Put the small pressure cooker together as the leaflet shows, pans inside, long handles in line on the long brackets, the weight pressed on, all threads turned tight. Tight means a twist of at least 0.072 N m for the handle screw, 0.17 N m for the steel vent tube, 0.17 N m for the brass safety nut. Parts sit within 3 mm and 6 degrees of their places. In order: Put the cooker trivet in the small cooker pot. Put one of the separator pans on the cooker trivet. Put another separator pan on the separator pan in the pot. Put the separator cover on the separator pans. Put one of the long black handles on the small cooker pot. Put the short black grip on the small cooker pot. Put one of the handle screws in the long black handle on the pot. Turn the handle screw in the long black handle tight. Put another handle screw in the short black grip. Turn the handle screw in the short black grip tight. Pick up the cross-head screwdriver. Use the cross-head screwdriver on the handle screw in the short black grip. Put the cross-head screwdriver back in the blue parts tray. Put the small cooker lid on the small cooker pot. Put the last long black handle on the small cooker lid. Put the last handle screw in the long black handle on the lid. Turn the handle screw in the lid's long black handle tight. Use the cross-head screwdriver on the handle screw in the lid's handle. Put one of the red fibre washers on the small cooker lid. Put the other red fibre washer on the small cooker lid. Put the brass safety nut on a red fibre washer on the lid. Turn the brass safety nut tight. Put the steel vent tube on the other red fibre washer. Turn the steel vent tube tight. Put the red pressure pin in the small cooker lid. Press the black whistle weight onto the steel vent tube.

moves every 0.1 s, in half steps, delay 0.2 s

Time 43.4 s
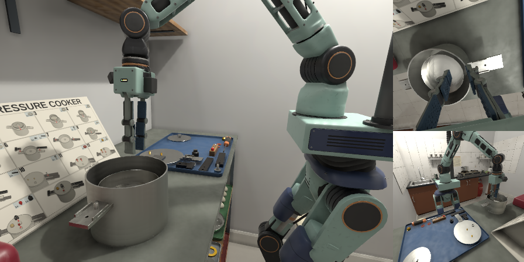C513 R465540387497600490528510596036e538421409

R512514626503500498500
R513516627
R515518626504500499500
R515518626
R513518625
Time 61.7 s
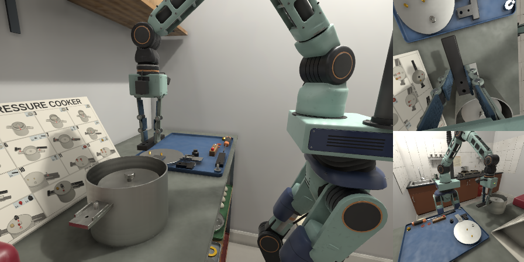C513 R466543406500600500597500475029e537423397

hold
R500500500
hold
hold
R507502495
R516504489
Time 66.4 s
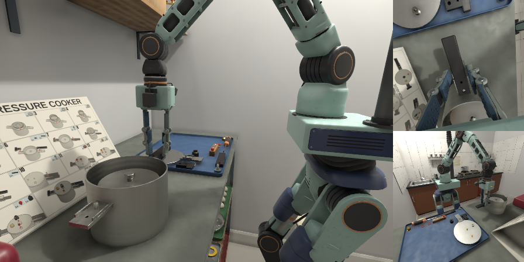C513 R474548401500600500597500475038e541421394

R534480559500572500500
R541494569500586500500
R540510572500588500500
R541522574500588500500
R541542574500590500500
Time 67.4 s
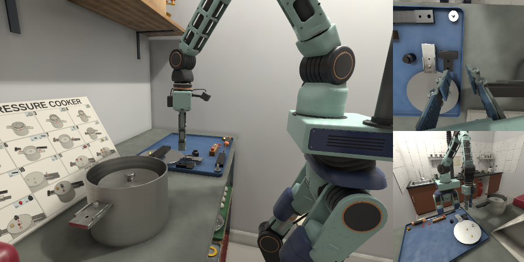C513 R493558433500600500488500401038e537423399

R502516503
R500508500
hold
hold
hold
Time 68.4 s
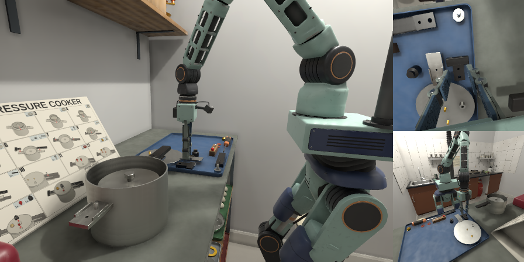C513 R495565437500600500501500400038e535424403

R498500501500396500500
R498500501500394500500
R498500501500396500500
R497500499500396500500
R499500498500396500500
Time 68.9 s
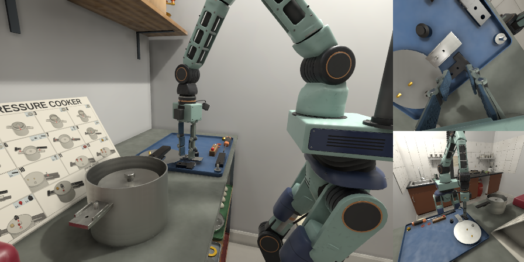C513 R495565437500600500585500447038e537422413

R498500501500396500500
R498500501500396500500
R498500501499398498500
R500500500499398498500
R500500500500396500500
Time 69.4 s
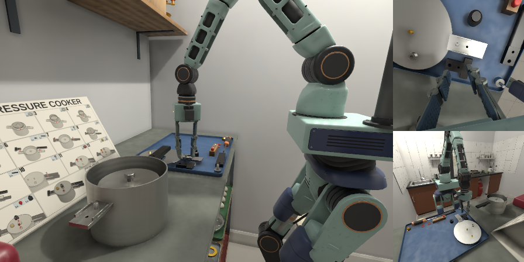C513 R494565438500600500590500543038e539421423

R497500499500396500500
R497500499500394500500e509504545
R498502501500396500500
R498502501498396501500
R497500499497398499500
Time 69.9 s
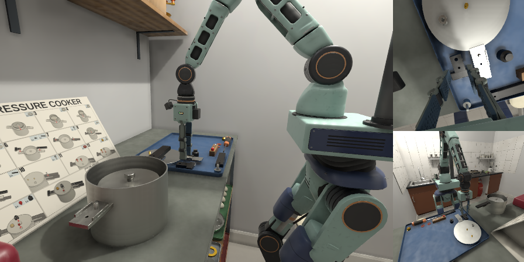C513 R494565438500600501502499600038e541422434

R498500501500396500500
R498500501500396500500
R499500498500394500500
R498500501500396500500
R500500500500396500500
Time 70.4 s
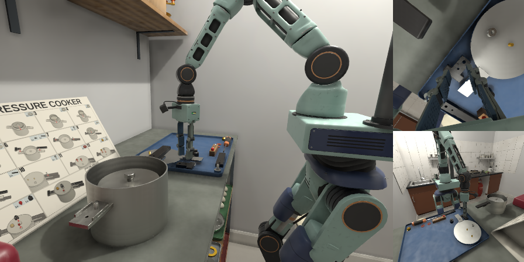C513 R493565438500600500423500564038e544424444

R498502501500396500500
R498502501500394500500
R498500501500396500500
R497500499498396501500
R499500498498396501500
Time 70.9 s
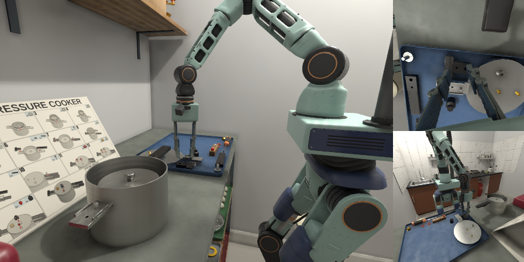C513 R493565438500600501405500469038e546428455

R500502500500396500500
R498506501500400500500
R498522501500428500500
R500536500500458500500
R500538500500482500500e485528513
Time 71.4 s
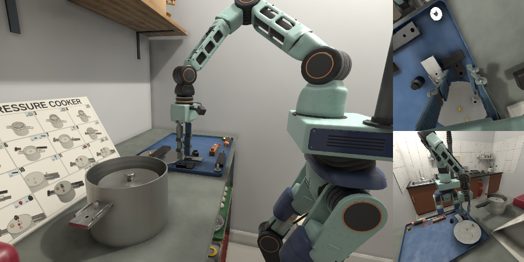C513 R493568438501600500468500405038e547435464

R500528500
R500516500
R500508500501500502462
R500502500
hold
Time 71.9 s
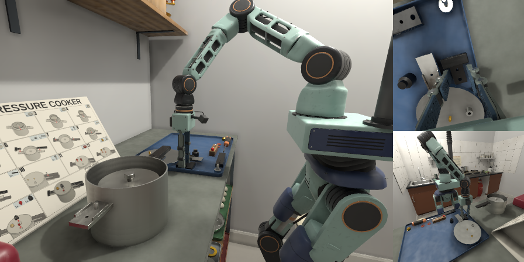C513 R493574438500600501473501404037e544440466

hold
hold
hold
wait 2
R500488500
R500474500
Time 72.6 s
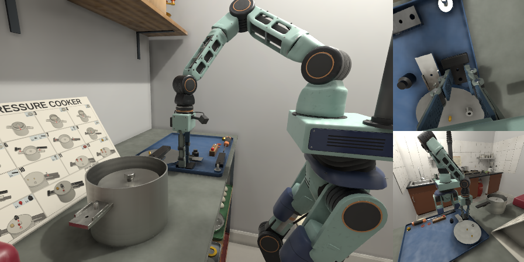C513 R493574438500600501472501404030e544439466

R501454497498502501500
R496432491497504499500
R492412474499510498500
R485400454499516498500
R481402438501522497500
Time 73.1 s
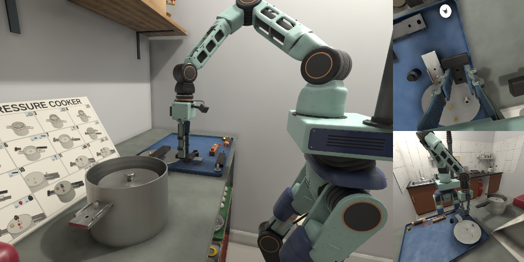C513 R491556434499600500467500406030e551431463

R476416427499528498500
R467444406500536500500
R464476391500540500500
R462488383499542498500e445508438
R462488383499544498500e447512437
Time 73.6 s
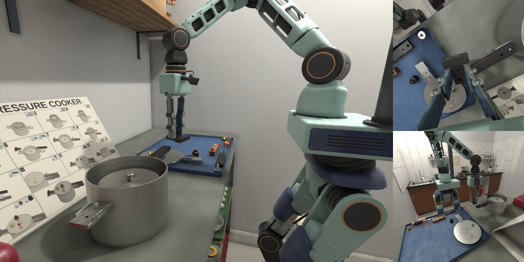C513 R484540413500600500442500418030e548422448

R463492384500544500500e449514430
R463496384499542503500e453518428
R463498387499542503500
R463498387498544501500
R463500384500544500500
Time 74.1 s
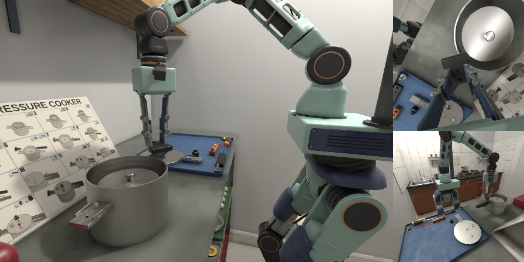C513 R474538381500600500414500448030e534427429

R463500387500542500500
R462500383498544501500
R462500383499544503500
R463502387499544503500
R462502385499544503500
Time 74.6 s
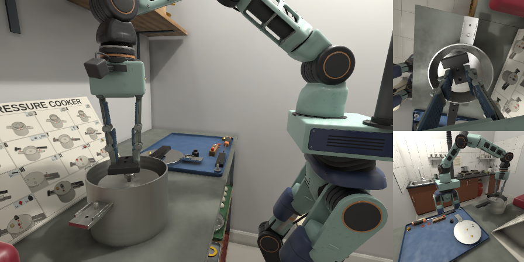C513 R463538350501600500401501488030e523438404

R462510390499542503500
R468518401498536501500
R479524434498524501500
R488524469499512503500
R494514492499504503500
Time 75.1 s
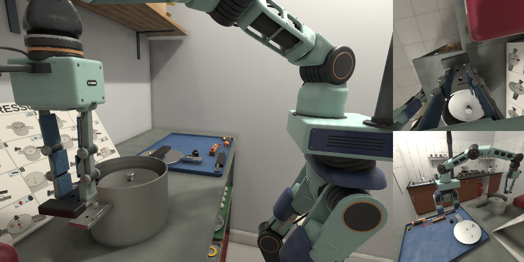C513 R454541323501600500403501523030e520458378

R499506498
hold
hold
hold
R502500506
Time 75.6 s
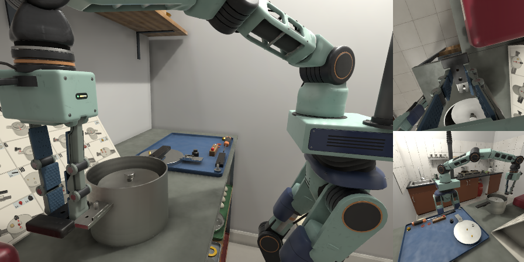C513 R454544321500600500403500525030e520460377

R502502513
R504504524
R506506530
R508506533
R508504529
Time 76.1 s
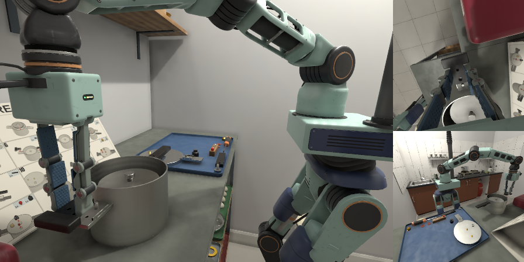C513 R455545326500600500403500525030e519456382

R506504523e495490525
R504502517
R503502508501498497500
R501500504
R500502500500500500500
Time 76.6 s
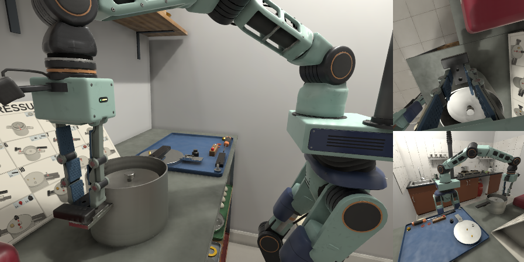C513 R456546332500600500403500524030e519453387

R500500500
hold
hold
hold
R500504500
R500508500
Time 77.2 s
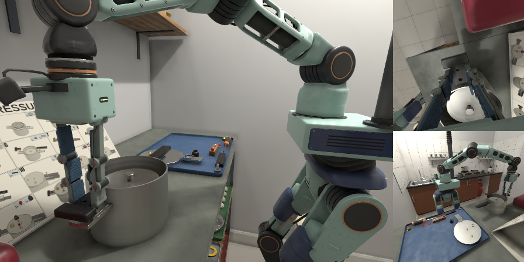C513 R456546332500600500403500524030e519452388

R500510500
R500510500
R498510501
R498508501
R498512501
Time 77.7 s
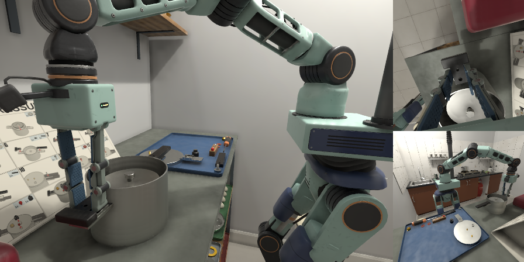C513 R456548332500600500403500524030e519453387

R500500500
R498496501
hold
hold
hold
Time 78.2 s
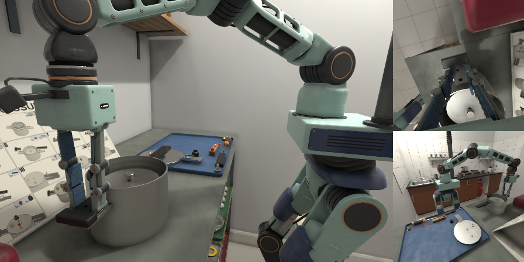C513 R456548332501600500403501524030e518453388

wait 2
R497500499
hold
R497504499
R497506499
R497508499
R498508501
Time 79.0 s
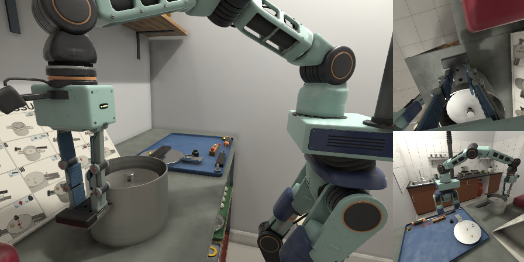C513 R456548332501600500403501524030e518454387

R498506501
hold
hold
R500500500
hold
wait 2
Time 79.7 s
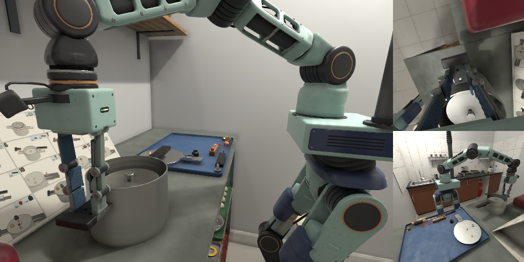C513 R456549332500600500403500524030e518454387

R500502500500500500510
R500502500500500500508
hold
R500500500
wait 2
R500490500
R501476504500500500478
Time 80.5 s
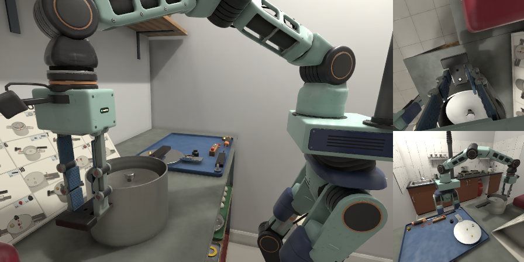C513 R456550332500600500403500524038e518454387

R510456525
R522448553
R537464584
R547488606
R551498616
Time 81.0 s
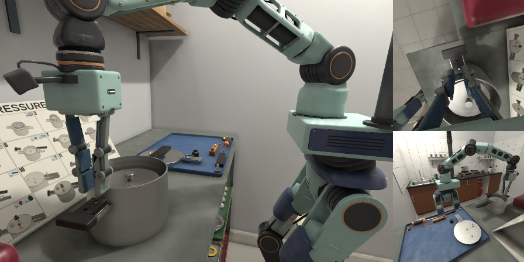C513 R460540340499600500403500524016e523441397

R551498613
R553498614
R551500616
R550502618e550458568
R551504616e551464562
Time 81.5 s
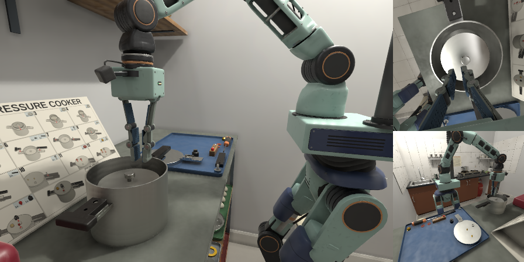C513 R474540371499600500403500524016e535424418

R550508614e550468555
R551512616e551474550
R552514617e550478548
R550516614500500500500
R551520616
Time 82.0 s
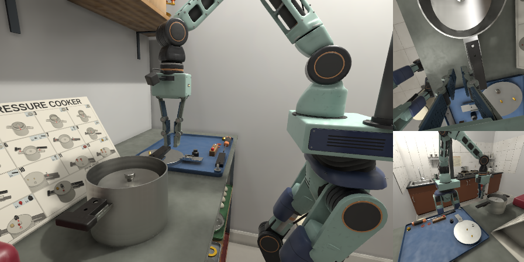C513 R490543406500600500403500524016e550415433

R550524614
R549526612
R551526616
R553524614
R551524616
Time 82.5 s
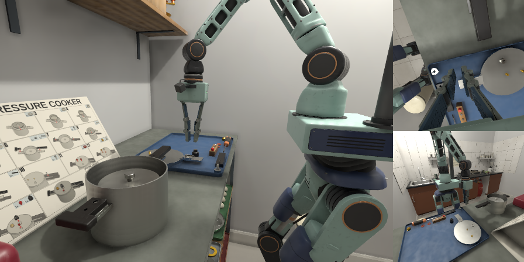C513 R504549437500600499403500524016e561413446

R551526616
R551526616
R551526613
R551526613
R549524609503500501500
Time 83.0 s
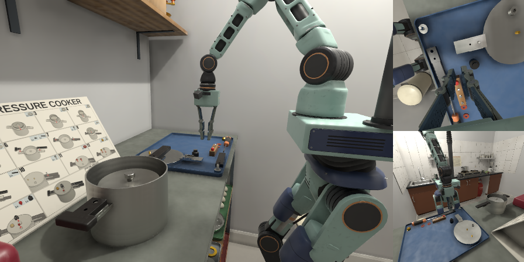C513 R517555466500600499403500524016e570417460

R546522602
R531522569
R515522536
R504516512
hold
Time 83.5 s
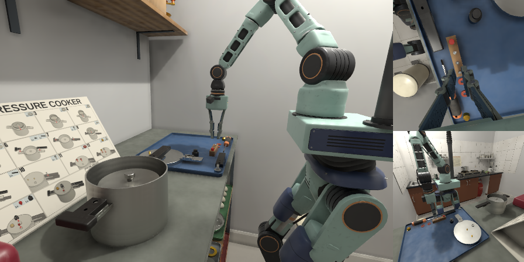C513 R528562490500600499403500524016e577423471

R500502500502500499500
hold
hold
hold
R499510503
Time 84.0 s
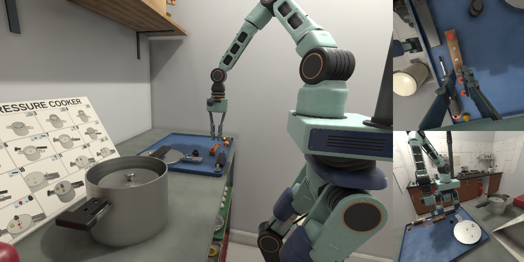C513 R529564491500600500403500524016e576424471

R500520507
R500528507
R499530503
R500522500
R500510500
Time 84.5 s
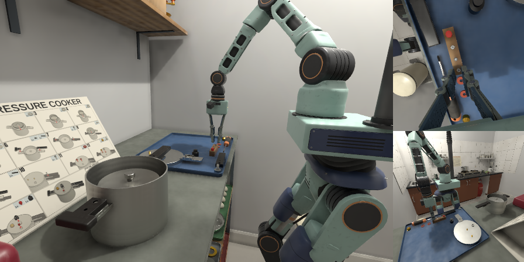C513 R529568492500600500403500524016e574427474

hold
hold
R500502500500500500492
hold
hold
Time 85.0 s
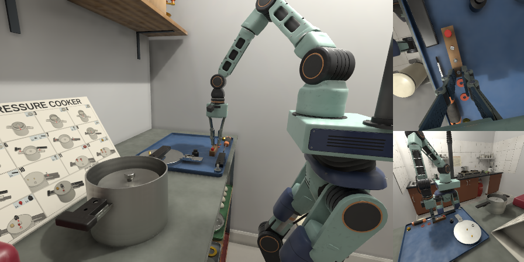C513 R529570492500600500403500524015e573428474

hold
hold
R500502500500500500497
R500502500500500500505
hold
